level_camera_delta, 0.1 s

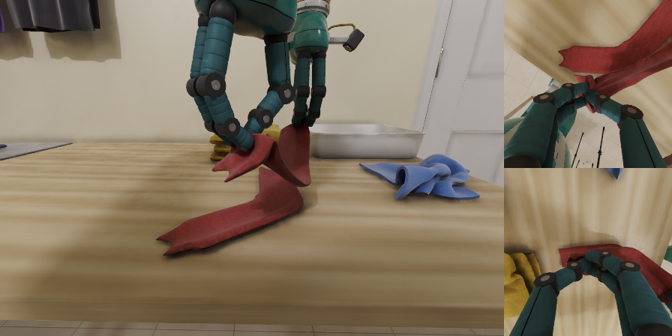R 85 27 373, 0 100 -6, 1 -6 -100, 0, tips 0 -4 142, 12 5 144, -12 3 145. L -7 29 207, -4 100 -3, 82 6 56, 0, tips 0 5 142, 12 -7 145, -12 -7 145. Base. Head 0 17. Camera 927, 0 30 96, 100 0 0

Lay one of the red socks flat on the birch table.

R499504500t500512493i500489495m500490495 L500504500500500500500t500488494i500511494m500512495 B500500500
